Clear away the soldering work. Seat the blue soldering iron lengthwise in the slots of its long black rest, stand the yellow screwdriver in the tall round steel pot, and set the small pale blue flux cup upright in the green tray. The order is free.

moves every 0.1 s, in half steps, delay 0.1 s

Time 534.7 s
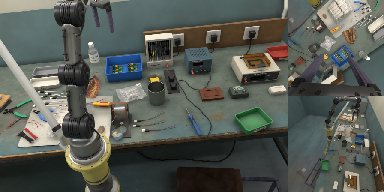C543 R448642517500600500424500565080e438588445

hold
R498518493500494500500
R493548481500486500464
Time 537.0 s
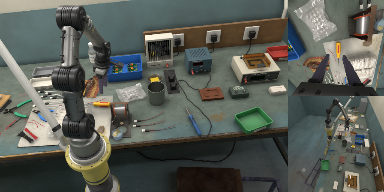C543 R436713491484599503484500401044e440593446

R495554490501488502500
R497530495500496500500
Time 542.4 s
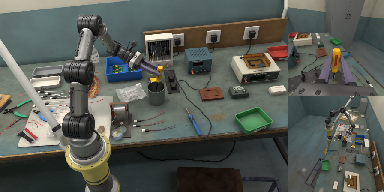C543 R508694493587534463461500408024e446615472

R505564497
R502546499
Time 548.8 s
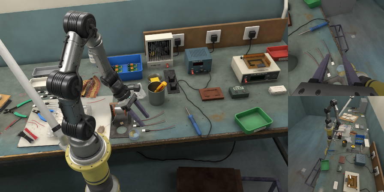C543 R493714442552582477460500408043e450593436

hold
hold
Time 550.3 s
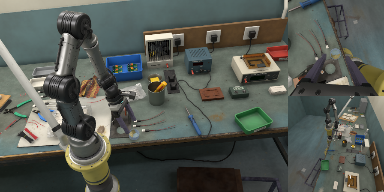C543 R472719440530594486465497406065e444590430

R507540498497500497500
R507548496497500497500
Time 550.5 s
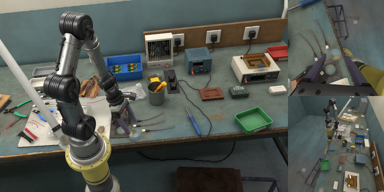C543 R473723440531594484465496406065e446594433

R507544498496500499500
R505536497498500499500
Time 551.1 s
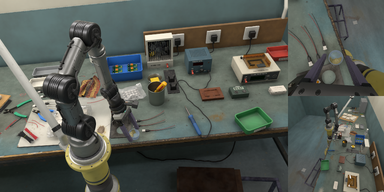C543 R474732439532593483465495406065e449602438

hold
R500500500500500500477
hold
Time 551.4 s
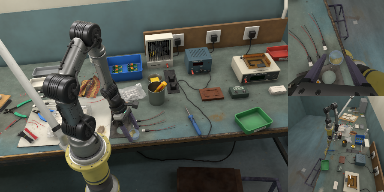C543 R474732439532593483465495406065e449602438

hold
hold
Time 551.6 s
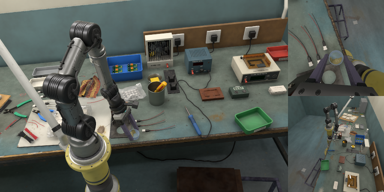C543 R474732439532593483465495407047e449602438

hold
hold
R500500500500500500494
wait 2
R504470501
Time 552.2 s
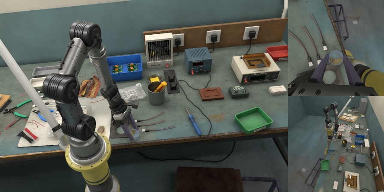C543 R474732439532593483465495406047e449602438

R512438501
R537426502
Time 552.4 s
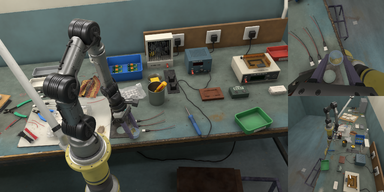C543 R475726439532593483465495406047e448596435

R563430504498502499500
R586450506499504498500
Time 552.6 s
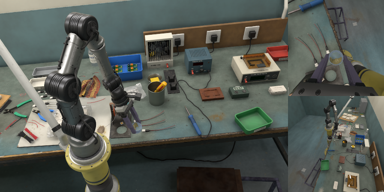C543 R482718440532593483465495407047e450590431

R600476506499504496500
R608490508499504496500
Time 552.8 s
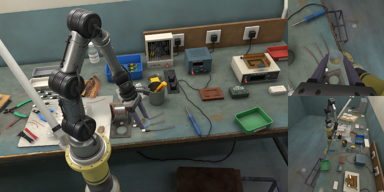C543 R493715441532593482463495407047e455590430

R610496509500504494500
R608498508500504494500
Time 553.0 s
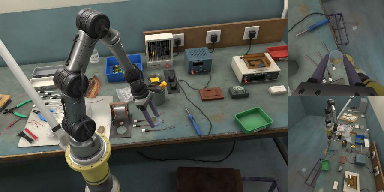C543 R505715442533592482461496408047e461591431

R608498508500504494500
R610498509498506493500
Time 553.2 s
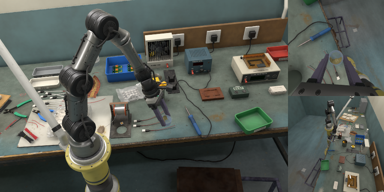C543 R516715442535592481459496409047e467593432

R610498509498506493500
R607498510500506494500
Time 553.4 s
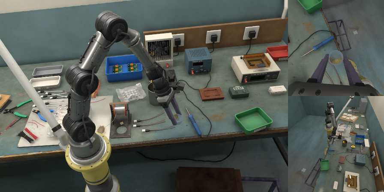C543 R528714443536591479457496410047e474596433

R607498510500506494500
R608498508500504494500
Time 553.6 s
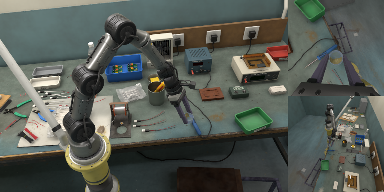C543 R540714444537590478455497411047e480600434

R608498508500504494500
R608498508500506494500
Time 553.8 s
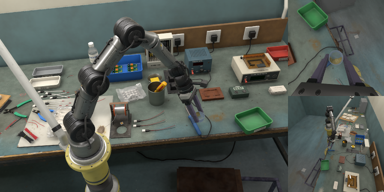C543 R552714445538590478453498412047e486604435

R608498508500506494500
R608498508499506496500
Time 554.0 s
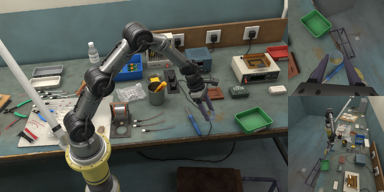C543 R564714446539589476451499413047e492609435

R608498508499504496500
R608500508500504494500
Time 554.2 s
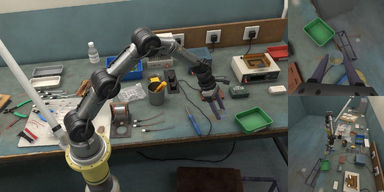C543 R576714447540588475449499414047e498615436

R608500508500504494500
R608504508499504496500
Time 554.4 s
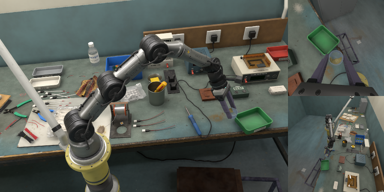C543 R588714448541588474448499415047e504623437

R604512509499504496500
R581526507
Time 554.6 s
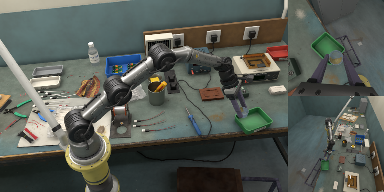C543 R599715449541587473446499416047e511635438

R555534505
R530526504
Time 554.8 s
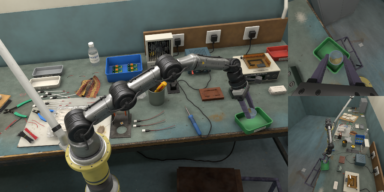C543 R605719449541587473446500416047e515645438

R512514501
hold
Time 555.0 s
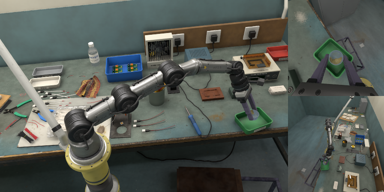C543 R606721450542587473446500416047e515648439

hold
R500500500
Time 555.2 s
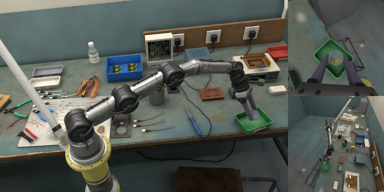C543 R607721450542587473446500416047e515648439

hold
R500504500
R500524500
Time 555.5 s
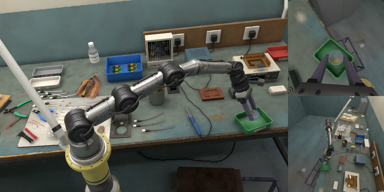C543 R607721450542587473446500416047e515648439

R500546500500498500500
R500548500
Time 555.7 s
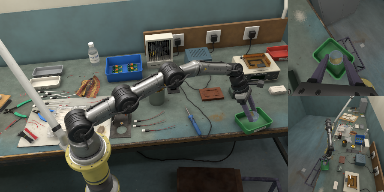C543 R607726450542587473447500415047e516651439

R500538500
R500524500
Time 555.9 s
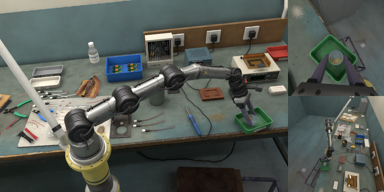C543 R607730450542587474447500415047e516653439

R500514500500500500510
R500506500500500500507
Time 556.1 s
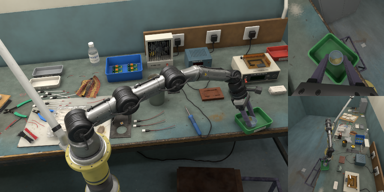C543 R607732450542587474447500415056e517654439

hold
hold
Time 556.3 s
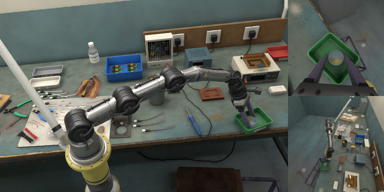C543 R607732450542587474447500415054e517654439

hold
hold
R498468501
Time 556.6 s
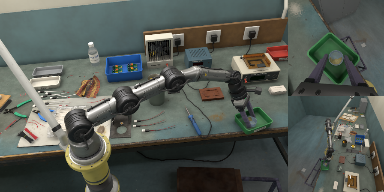C543 R607732450542587474447500415054e517654439

R491438502
R474420503503506503500
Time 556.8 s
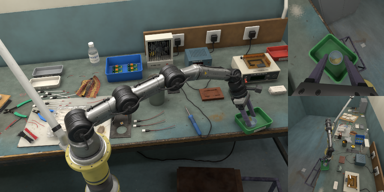C543 R606726450543587474447500415054e515649439

R452424501505516510500
R437440503509524513500
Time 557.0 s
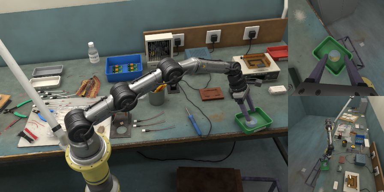C543 R601717450538588473443500418054e513640438

R427466502512528516479
R423486501514530516500
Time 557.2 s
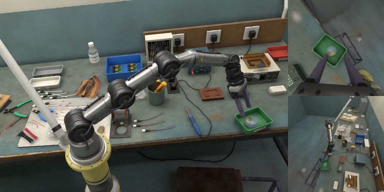C543 R593713450531591474434500425046e510634438

R423496501515530515500
R421504500515530515500
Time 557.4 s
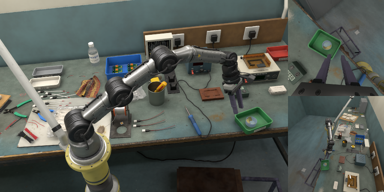C543 R584712450523594476426501433033e508628437

R421504500516530515500
R420504502517530513500
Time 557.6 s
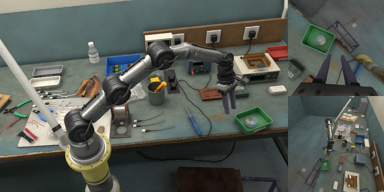C543 R576713450515597480419500441033e505623436

R422502503518530511500
R424504503518530511500
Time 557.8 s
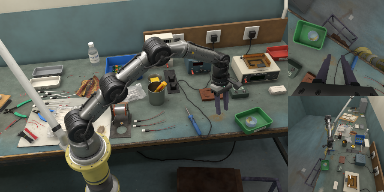C543 R567713450509598485413501451033e502618434

R424504503518530509500
R418510504519528507500
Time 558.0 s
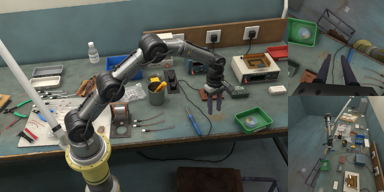C543 R559714451504599491408500461033e499613432

R418516504519526507500
R433528502513518506500
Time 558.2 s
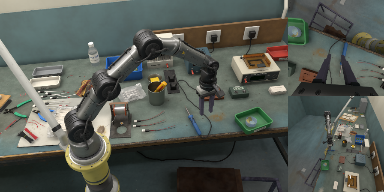C543 R550715451501600498404501471033e495609430

R452536501505508504500
R475530501
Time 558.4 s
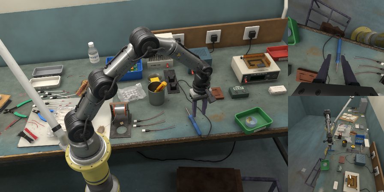C543 R544719451500600500403500474033e494608430

R492516500
R498506499500500500500
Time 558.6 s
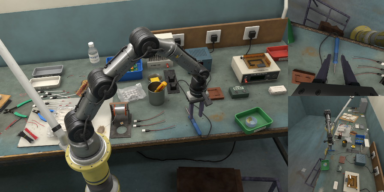C543 R543721451500600500403500475033e494609430

hold
hold
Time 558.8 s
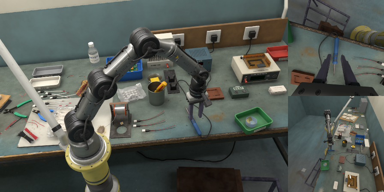C543 R543722451500600500403500475033e494609430

R500520500
R500542500500498500500
R500550500500496500500
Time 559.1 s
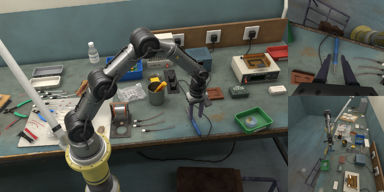C543 R543725451500600500403500475033e496611431

R500544500
R500536500
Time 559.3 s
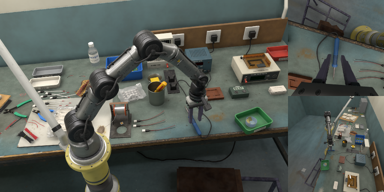C543 R543730451500600500404500473033e498614432

R500528500
R500516500
